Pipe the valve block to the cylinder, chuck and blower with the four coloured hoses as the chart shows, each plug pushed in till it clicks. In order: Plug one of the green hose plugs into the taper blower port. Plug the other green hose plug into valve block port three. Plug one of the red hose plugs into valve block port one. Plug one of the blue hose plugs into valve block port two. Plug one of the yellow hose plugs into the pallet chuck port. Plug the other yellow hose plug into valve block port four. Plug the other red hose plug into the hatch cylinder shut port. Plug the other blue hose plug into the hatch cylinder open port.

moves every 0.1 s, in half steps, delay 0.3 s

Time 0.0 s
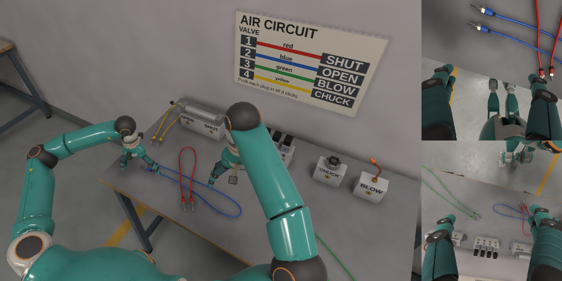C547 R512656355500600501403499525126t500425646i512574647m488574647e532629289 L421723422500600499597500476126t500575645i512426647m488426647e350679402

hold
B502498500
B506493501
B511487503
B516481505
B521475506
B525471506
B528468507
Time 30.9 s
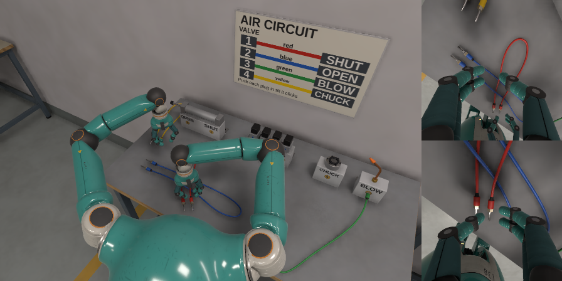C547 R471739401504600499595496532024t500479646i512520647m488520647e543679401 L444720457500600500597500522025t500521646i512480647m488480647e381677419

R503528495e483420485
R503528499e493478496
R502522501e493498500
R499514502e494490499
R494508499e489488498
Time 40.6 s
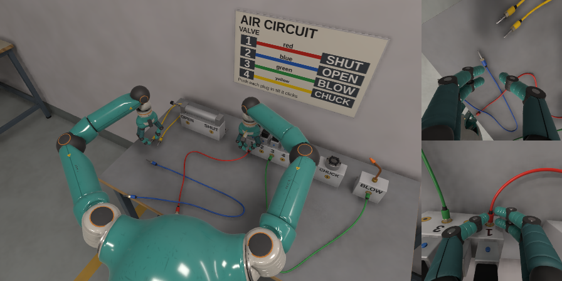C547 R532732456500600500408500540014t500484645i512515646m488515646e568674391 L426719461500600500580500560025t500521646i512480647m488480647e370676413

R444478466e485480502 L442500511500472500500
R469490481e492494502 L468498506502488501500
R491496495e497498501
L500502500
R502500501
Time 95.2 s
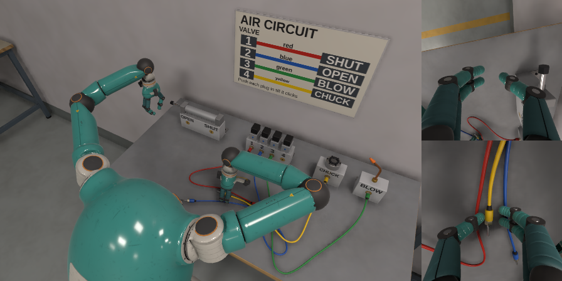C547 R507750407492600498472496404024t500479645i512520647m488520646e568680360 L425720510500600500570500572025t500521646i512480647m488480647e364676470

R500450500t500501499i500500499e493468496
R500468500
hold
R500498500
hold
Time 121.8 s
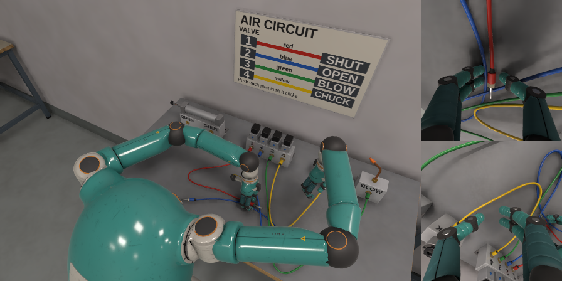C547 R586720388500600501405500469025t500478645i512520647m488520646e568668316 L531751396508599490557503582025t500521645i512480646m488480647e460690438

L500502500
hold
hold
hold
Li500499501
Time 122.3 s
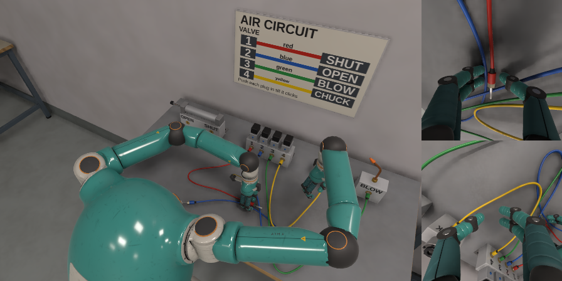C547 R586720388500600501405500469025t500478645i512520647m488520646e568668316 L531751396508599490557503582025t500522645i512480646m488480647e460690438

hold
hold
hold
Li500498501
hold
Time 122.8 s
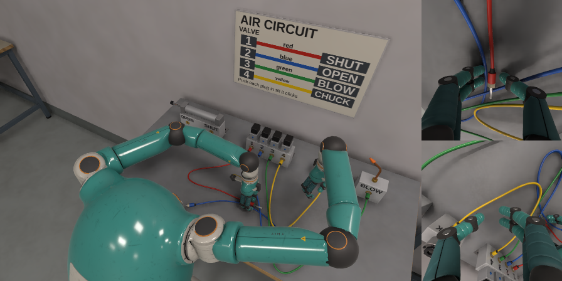C547 R586720388500600501405500469025t500478645i512520647m488520646e568668316 L531751396508599490557503582025t500522645i512480647m488480647e460690438

hold
hold
Lt500499500
Lt500496500i500503500m500505500
L500504500501504506500t500495500i500505500
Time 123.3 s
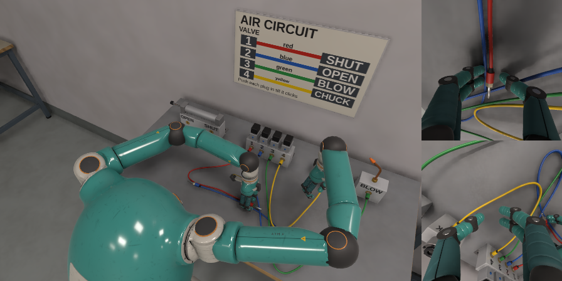C547 R586720388500600501405500469025t500478645i512520647m488520646e568668316 L531751396508599490557503582025t500522645i512480647m488480647e460690438

L499506497501506510500t500495500m500506500
L499506497502504508500t500495500i500505500m500506500
Lt500496500i500505500m500506500
Lt500498501i500505500m500506500
Lt500501500i500506499m500507499
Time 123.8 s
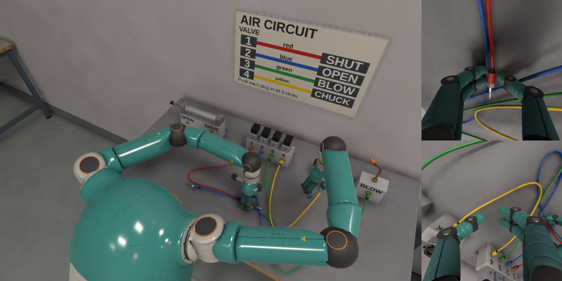C547 R586720388500600501405500469025t500478645i512520647m488520646e568668316 L531751396504600491559505581016t500517645i512484647m488485647e461690436

Li500507499m500502499
Li500507499
Li500507499
Lt500496499i500504498m500506498
Lt500488496i500510496m500511496
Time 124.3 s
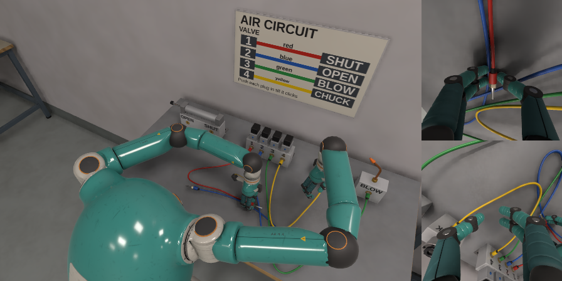C547 R586720388500600501405500469025t500478645i512520647m488520646e568668316 L530751396503600491559505580013t500517645i512487647m488488647e462690435

L501506503t500481492i500515493m500516494
L499500502t500480491i500516493m500516493
L499490502498500499500i500516493
L500478504496500495500m500517493
L499468502493500489500
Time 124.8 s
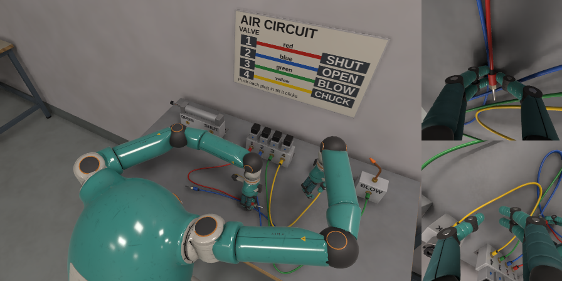C547 R586720388500600501405500469025t500478645i512520647m488520646e568668316 L530751396503600491559506580008t500514644i512489647m488490647e462690435

L497462501489500487500
L497464501489500487500i500515493
L499476502494500491500
L500492500
hold
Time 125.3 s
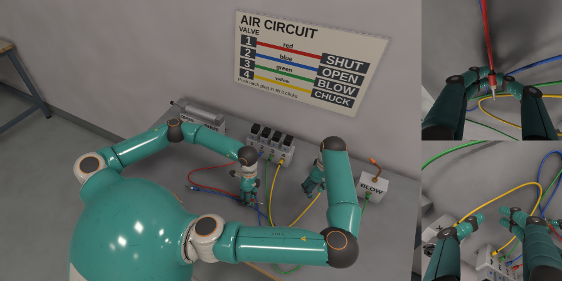C547 R586720388500600501405500469025t500478645i512520647m488520646e568668316 L530743396512598484559505580008t500515644i512490647m488490647e458688442

hold
hold
hold
L489490519498494496500
L473480540497486493500
L461472560495478492500
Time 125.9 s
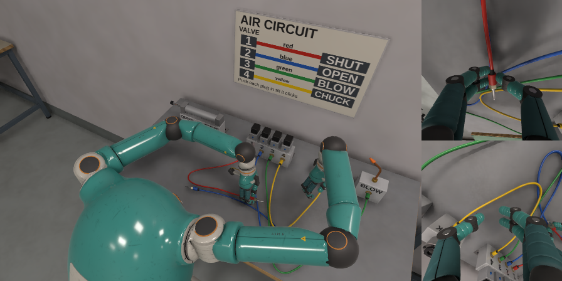C547 R586720388500600501405500469025t500478645i512520647m488520646e568668316 L530742396513598484560505580008t500515644i512490646m488490647e457687442

L454470568495470492500
L451472573497464493500
L449476572499458494500
L449482572500454496500
L452486571501450498500
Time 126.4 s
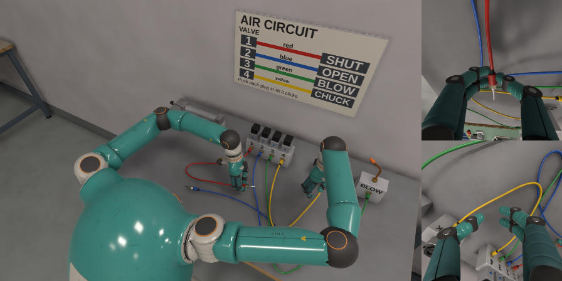C547 R586720388500600501405500469025t500478645i512520647m488520646e568668316 L520735411524596485540505592008t500515644i512490646m488490647e442685458

L453490570500448500500e442478530
L454494568502446501500
L455498566503446502500
L458500565502446504500
L456502567500446504500
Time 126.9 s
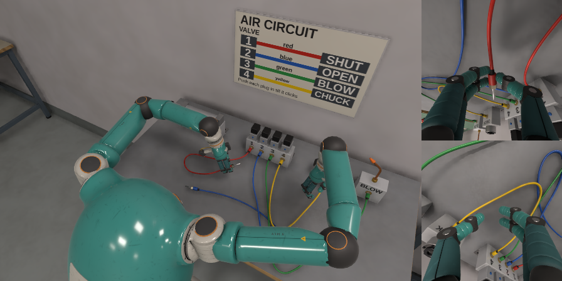C547 R586720388500600501405500469025t500478645i512520647m488520646e568668316 L508731429530595497499504600008t500515644i512490646m488490647e427681467

L455502569500446507500
L454502571498448511500
L453504572494452513500
L452510574490460517500
L453514577486466519500
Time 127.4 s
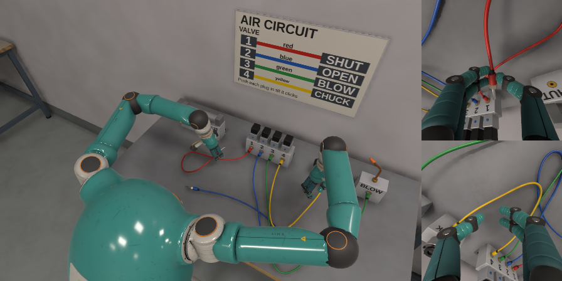C547 R586720388500600501405500469025t500478645i512520647m488520646e568669316 L496731448523597512450501587008t500515644i512490646m488490647e415678471

L457520577480474521500
L466530575479480520500
L482540560486488515500
L497542540493494507500
L502526520498498503500
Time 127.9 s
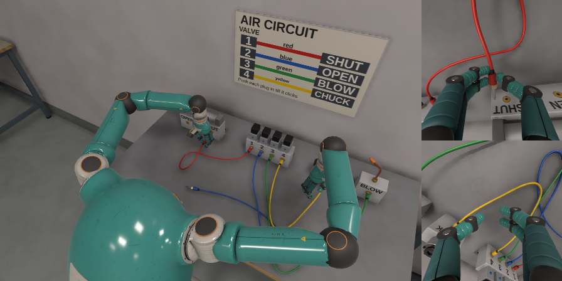C547 R586720388500600501405500469025t500478645i512520647m488520646e568669316 L482736470502600501423501564008t500515644i512490646m488490647e406681474

L501508506
hold
L501500498
hold
hold
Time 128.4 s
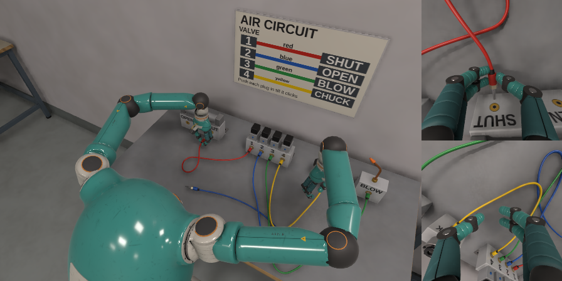C547 R586720388500600501405500469025t500478645i512520647m488520646e568669316 L482742475498600498422500562008t500515645i512490646m488490647e408684474

L500500500
Lt500480490i500516492m500518491
L506502509498502499500t500477488i500519491m500520490
L514506520t500476488m500521490
L514506523
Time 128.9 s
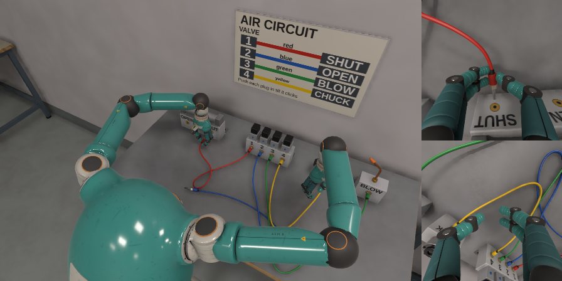C547 R586720388500600501405500469025t500478645i512520647m488520646e568669316 L482742475498600498422500562008t500515644i512490646m488490647e408684474

L511502521500502500500
L510498518
L511498516
L514498520503500499500
L515498526
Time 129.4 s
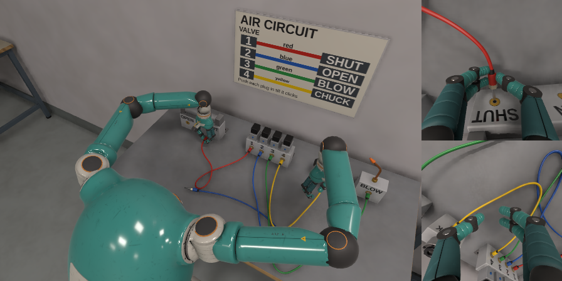C547 R586720388500600501405500469025t500478645i512520647m488520646e568669316 L485743480499600497423501563007t500514644i512490646m488490647e411685473

L517498527502500497500
L519498530
L517500527
L516498528
L512500522503500499500
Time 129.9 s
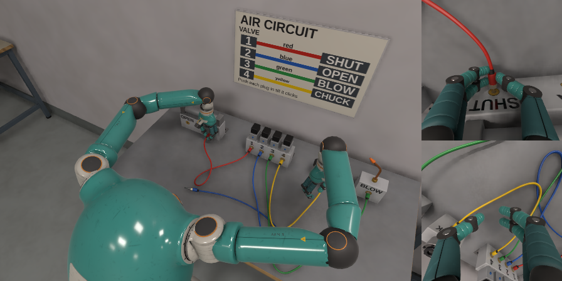C547 R586719388500600501405500469025t500478645i512520647m488520646e568669316 L488743485499600497423501563008t500514644i512490647m488490647e416686472

L509498512
L506498506
L499498497
L498498496
L498498496
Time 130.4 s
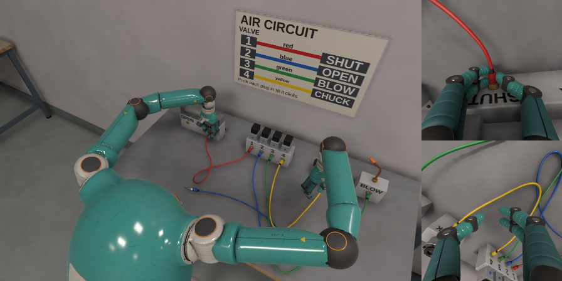C547 R586719388500600501405500469025t500478645i512520647m488520646e568669316 L490743488499600498422500563008t500514644i512490647m488490647e418686471

hold
hold
R474502505500496500500 Li500520490m500521489
R446506512500492500500 L499496494t500481491i500515493m500516492
R419510518500486500500 L492476486t500494497i500503497m500503497
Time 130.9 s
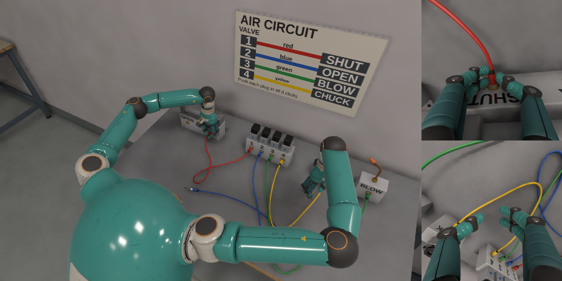C547 R586720388500600501405500469025t500478645i512520647m488520646e568669316 L489743487500600499422500563007t500514644i512490646m488490647e416685472

R400512521499480502500 L482450475500504500500t500505501i500492500m500492499
R388510523501476503500e503492523 L460426462500512500500t500507501i500490500m500490499
R382510524501472503500 L442424457500524500500
R383510527501468503500 L428442453500544500500
R382510528501466503500 L421460454500560500500
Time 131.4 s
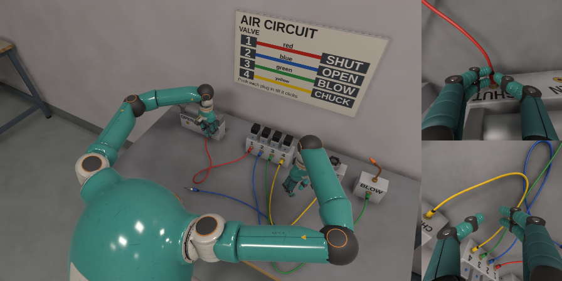C547 R567722393500600500410500457025t500478645i512520647m488520646e568669317 L487736484500600499424500565008t500514644i512489645m488489645e414683472

R383508527501462503500 L418470454500564500500e422482504
R386506526501460503500 L424474456499562502500e430482499
R386508526498460503500 L438480464499554502500
R386510526498460503500e487494602 L455486475499540502500
R386510529500462504500 L475496487497522501500
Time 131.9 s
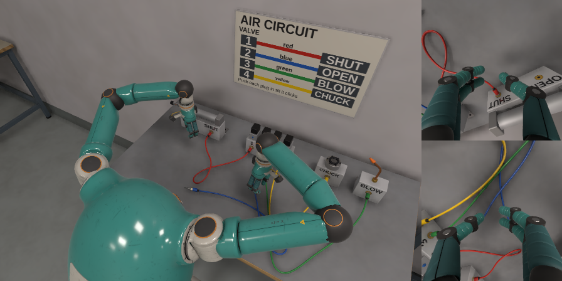C547 R535724400498600500428499431025t500478645i512520647m488520646e570668331 L467723472501600500461500592025t500521645i512480647m488480646e394675474

R384512528501464503500
R383514527501468503500 L498500499
R384518525499472502500e448502616
R388522525499478502500e438502610
R394528524501484503500e435512599
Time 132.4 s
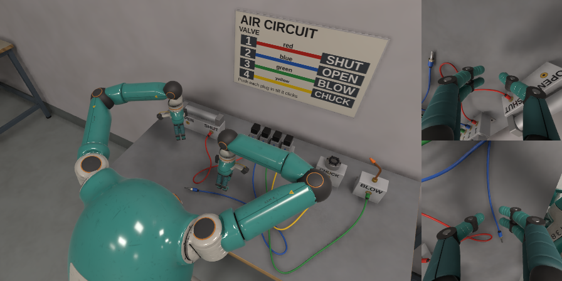C547 R500728408497600498460497409025t500478645i512520647m488520646e563668366 L459720467501600499485501599025t500521645i512480647m488480646e385674474

R416532519501490503500e444518576
R443532512501494503500e461516549
R471520506
R492506502
R500500500500500500500
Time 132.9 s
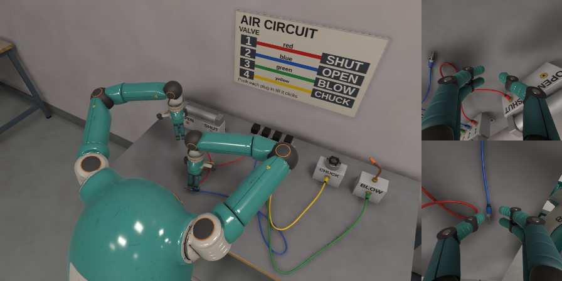C547 R475735414496600497473496404025t500478645i512520647m488520646e547671389 L459720467500600499485501599025t500521645i512480647m488480646e385673474

hold
R502504501
R504518505
R506534506
R506544506
R504544505
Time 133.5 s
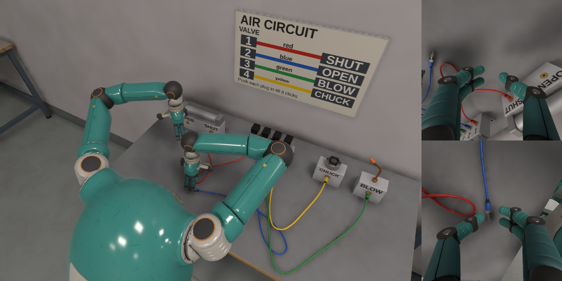C547 R474737414496600497473496404025t500478645i512520647m488520646e546672391 L459720467500600499485501599025t500521645i512480647m488480646e385673474

R501538503
R499532502
R500524500
R501518498
R500508500
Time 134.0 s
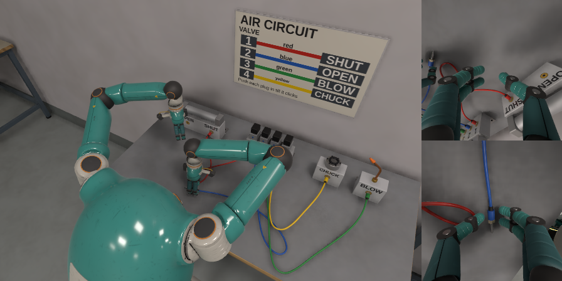C547 R475747415496600497473496404025t500478645i512520647m488520646e547678392 L459720467500600499485501599025t500521645i512480647m488480646e385674474

hold
Rt500499501
hold
Rt500502501i500496500m500496500
Rt500503501i500495500
Rt500503501i500495500m500496500
R499506497499500502500t500504500i500495500m500496500
